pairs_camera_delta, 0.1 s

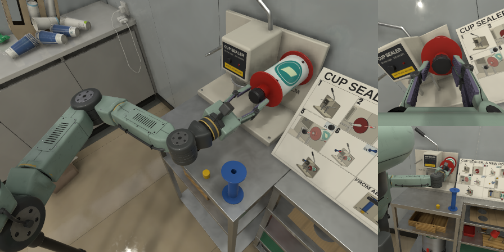R 177 -78 609, 79 -53 32, 61 75 -25, 51. Base. Camera 1446, -13 -64 -75

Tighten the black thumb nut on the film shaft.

position x=+1 y=+0 z=-2 rotation rx=-21.2 ry=+15.0 rz=-9.1 | base forward=+0 left=+0 turn_left=+0.0
